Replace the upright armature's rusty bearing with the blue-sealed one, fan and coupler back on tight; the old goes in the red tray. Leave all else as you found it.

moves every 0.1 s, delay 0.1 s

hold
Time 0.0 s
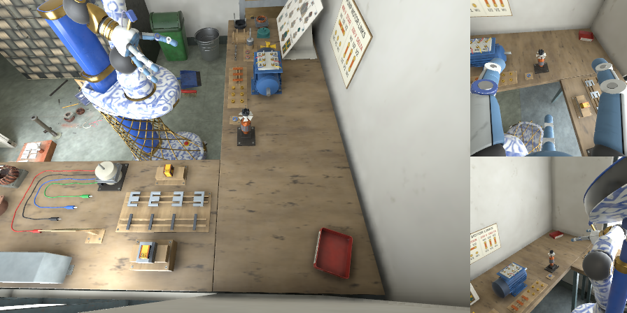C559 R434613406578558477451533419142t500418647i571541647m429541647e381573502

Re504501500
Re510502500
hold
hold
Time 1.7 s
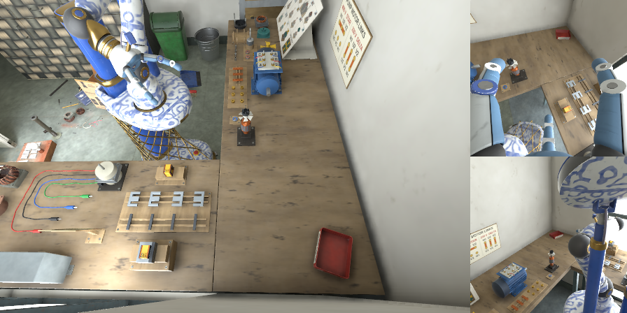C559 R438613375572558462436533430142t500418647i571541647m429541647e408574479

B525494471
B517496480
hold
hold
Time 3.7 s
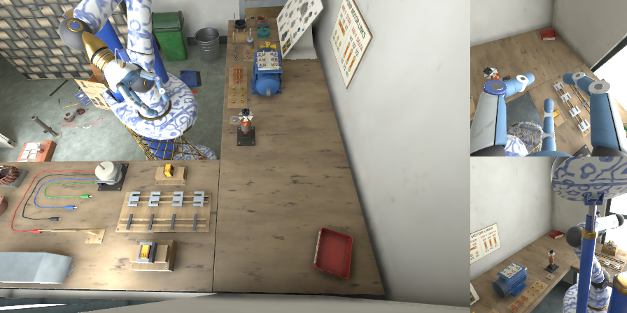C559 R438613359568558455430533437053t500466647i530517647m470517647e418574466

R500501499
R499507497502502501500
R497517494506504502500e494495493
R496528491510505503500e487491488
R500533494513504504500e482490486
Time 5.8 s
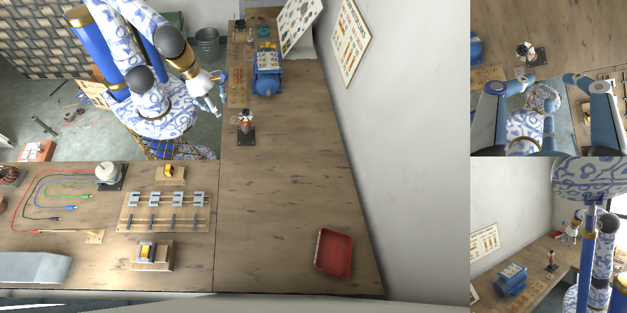C559 R479641384536593497437522425052t500466647i529517647m471517647e394563435

R527505522495494503500e512501491
R524504521496495502500
R521504520496495501500
R517503517496496501500
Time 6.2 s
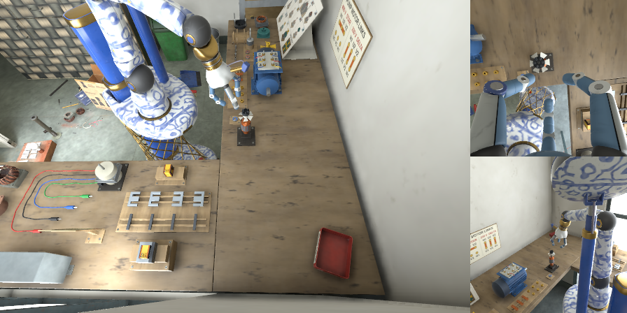C559 R491643393531595493443512418052t500466647i529517647m471517647e400563430

R512501513497497500500
R508501508
R503501504
R501500501
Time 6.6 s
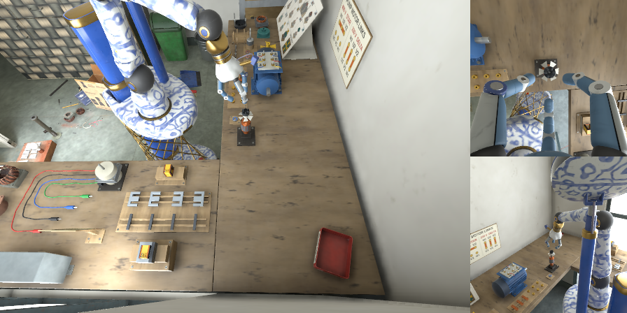C559 R497644399530595490447508416052t500466647i529517647m471517647e403564430

hold
hold
R503506498501500503500t500503500i498499500m502499500
R506512496502500507500t500505500i496497500m504497500
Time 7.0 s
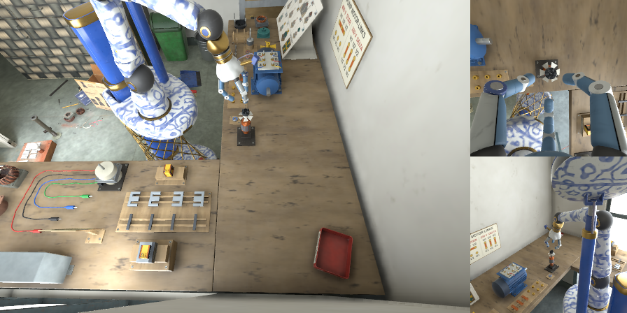C559 R497644400530595490447508416052t500466647i529517647m471517647e403564430

R508514495503500511500t500505500i496497500m504497500
R508514495504500514500t500501500i499499500m501499500e538508488
R508514495505500515500t500510497i488493496m512493496
R507516496505500514500t500501500i498499500m502499500
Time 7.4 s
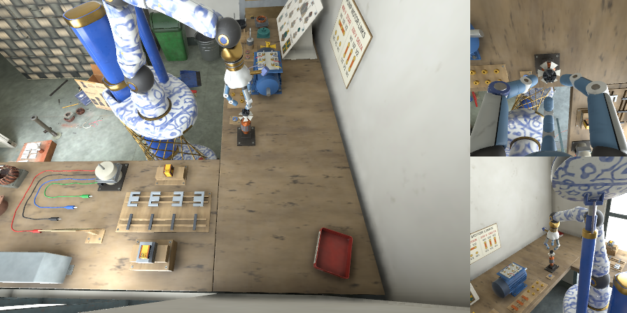C559 R500651398513599496446503416043t500471647i526515647m474515647e415566425

R504517497503500510500t500508498i491495497m509495497
R502516499501500505500t500496502i504502502m496502502
R500515500t500497501
R500514499
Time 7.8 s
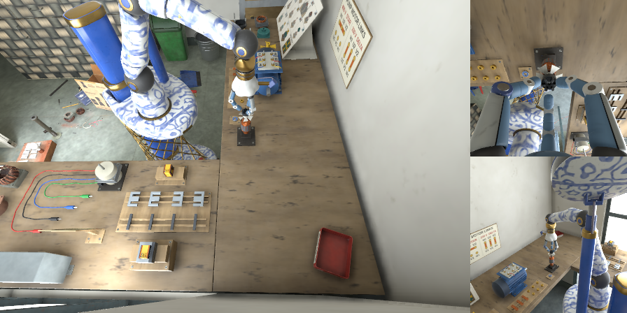C559 R501658397499600500446499416032t500475646i520512645m480512645e427570421

R500510499
R499506500
hold
R500501500
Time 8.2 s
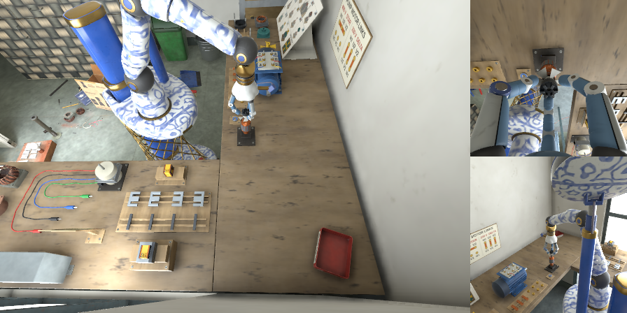C559 R501662397500600500446499416039t500473647i524513647m476513647e429571421

hold
hold
R500499500500499500500t500503500i497499500m503499500
R501498500t500505500i495497500m505498500
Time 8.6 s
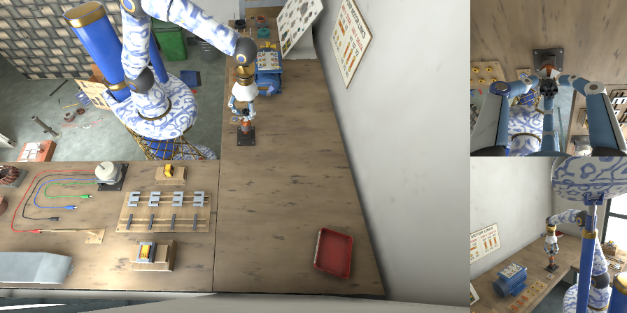C559 R501662397500600500446499416039t500473647i524514647m476513647e429571421

R501499500500499500500t500505500m505497500
Rt500505500i495497500m505497500
Rt500505500i495497500m505497500
R500499500500499500500t500505500i499500500m501500500
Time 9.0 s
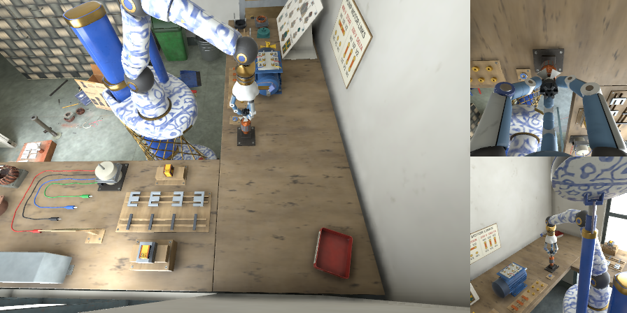C559 R501662397500600500447499415027t500479647i519511647m481511647e429571420

R500499500500494500500t500505498i492496497m508496497
R500500500500489500500t500516492i479488487m522487487
R500500500501482500500t500525484i467480475m533481475
R500500500501476500500t500528483i465479472m536480472
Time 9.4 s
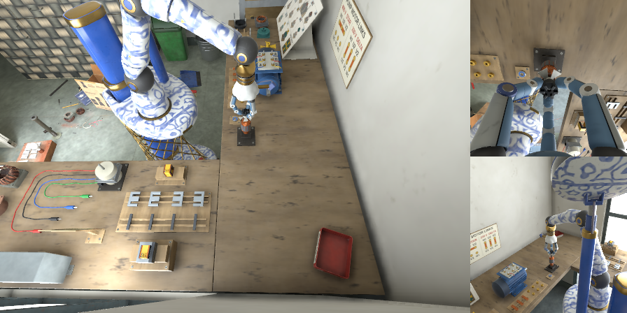C559 R501662397500600500458499409023t500481646i517511647m482509647e429571420

R500499500500469500500i467478473m537483472
R499498500500462500500t500526484i469478474
R499498500500454500500i472475475m540489473
R498498499500447500500i475472475m542491472
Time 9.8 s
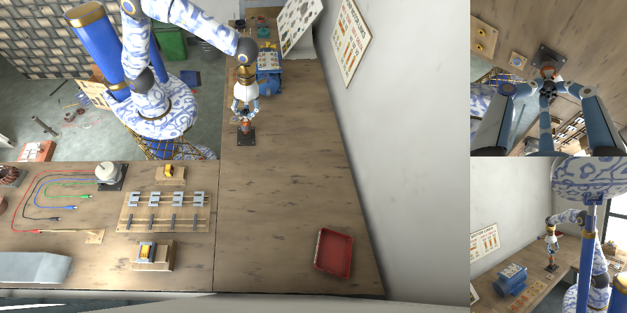C559 R502662397500600500508500400022t500483645i510515645m478502646e429571419

R498498499501444500500m543494473
R499498499501443500500
R500498499500444500500
R501498500500444500500
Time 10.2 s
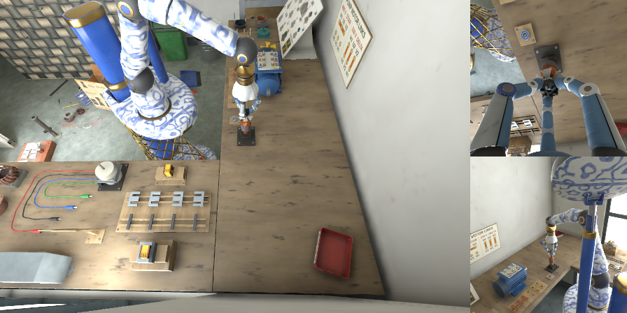C559 R501662397499600500580500440022t500482646i518509646m483509646e428571416

R502498500501445500500t499526484i466481473m536486473
R503498501501444500500i462486474m533483474
R503498503501445499500i460490473m530481475
R502498504501445499500i459491474m529480476
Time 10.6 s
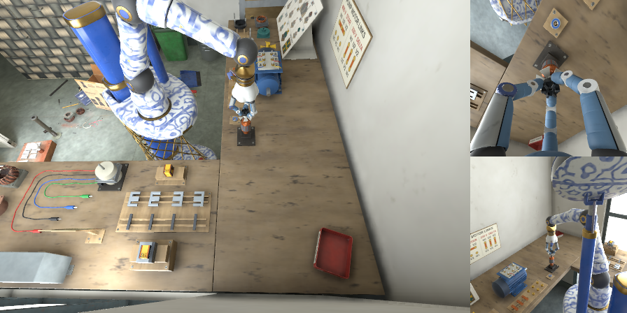C559 R501662396499600500598501520022t500483645i522501645m488513645e427572413

R501498504500444500500i459492474
R501498503500444500500
R501498503501445500500i460491474m531481475
R501498503501445500500
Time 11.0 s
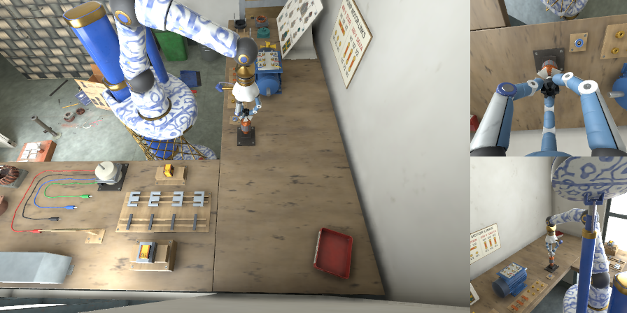C559 R501662396500600500550500587021t500483645i520504646m485510646e426572410

R500498503500444500500t500525485m533482474
R500498503500445500500
R500498502501444500500i461489473
R500498502501445500500
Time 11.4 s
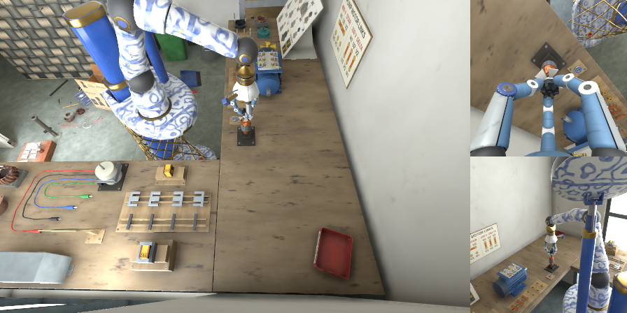C559 R501662396499600500468500595021t500483645i519506646m483509646e425573406

R500498502500453500500
R500498502500462500500
R499498502500478500500
R499498502t500524486i462488473m536484473
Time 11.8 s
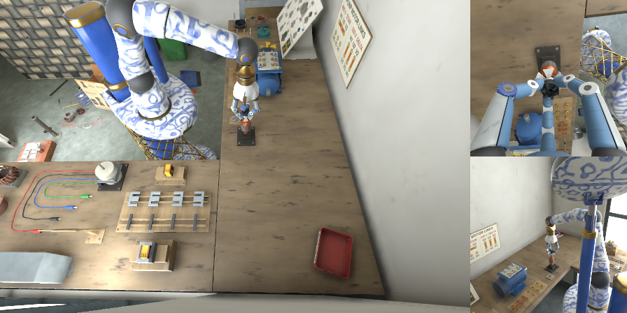C559 R502662396499600500417500556021t500483645i518508646m482508646e425574402

R499498502500499500500t500523486i461487472
hold
Rt500518490i471487481m529487481
Rt500506497i489496495m511496495
R498498501500502500500t500499500i500501500m500501500
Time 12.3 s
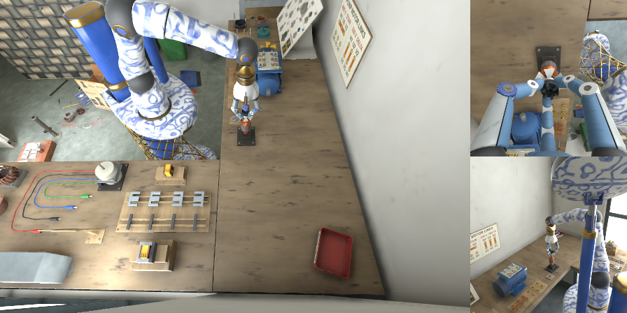C559 R502662396499600500416500554021t500483645i518508646m482508646e424574402

R499498501500504500500t500499500i501501500m499501500
R499499501500507500500t500499500i501502500m499501500
R499499501500519500500t500499500i501502500m499501500
R499499500500533500500t500496500i503503500m497503500
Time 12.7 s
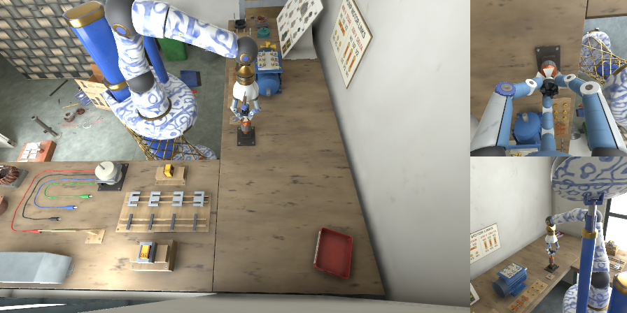C559 R501662396500600500419500558027t500480646i520509647m480509647e424574402

R499500500500545500500t500495500i503504500
R500500500500553500500t500495500i502503500m498503500
R500499500499557500500t500497500
R500499500499559500500
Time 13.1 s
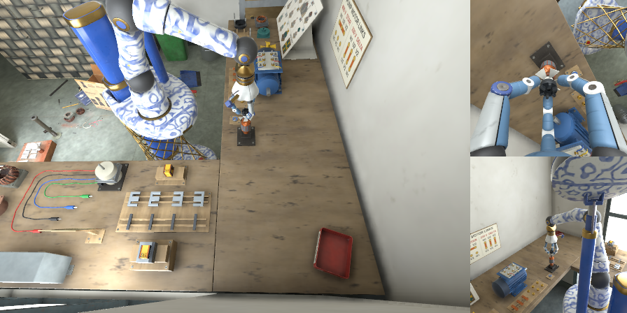C559 R501662396499600500460500592034t500476646i523512647m477511647e425573406

R500500500500559500500m500501500
R500500500500558500500
R500500500499558500500
R500500500499558500500
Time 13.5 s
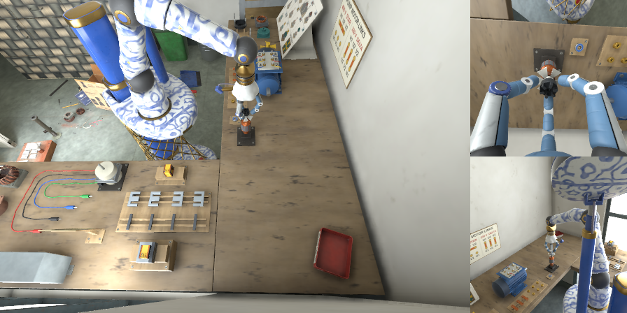C559 R501662396500600500556500583037t500474646i523513647m477513647e426572411

R500500500500559500500
R500499500500559500500
R500499500500558500500
R500500500500558500500
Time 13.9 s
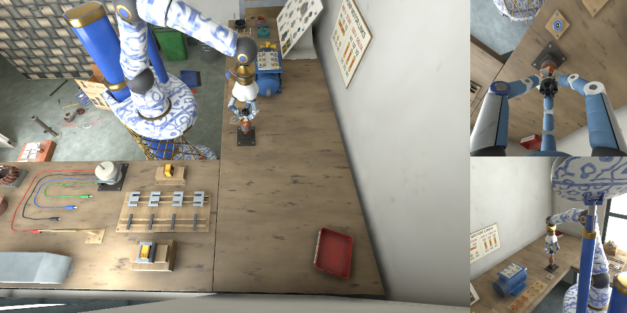C559 R501662396500600500600500508037t500474646i523513647m477513647e427572414

R500500500499559500500
R500500500499559500500
R500500500500558500500
R500500500500558500500
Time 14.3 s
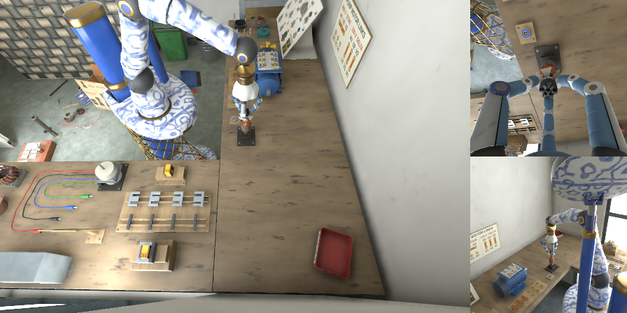C559 R501662396500600500568500427037t500474646i523513647m477513647e428571417

R500500500499558500500
R499499500499558500500
R499499500499558500500
R500500500499559500500
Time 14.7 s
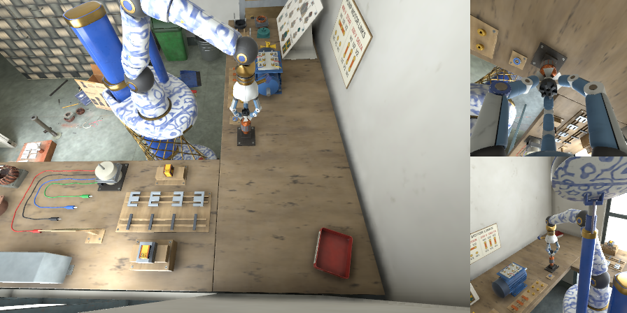C559 R501662396500600500486500401037t500474646i523513647m477513647e429571420

R500500500500558500500
R500500500500557500500
R500500500499549500500
R500500500499539500500e499500501
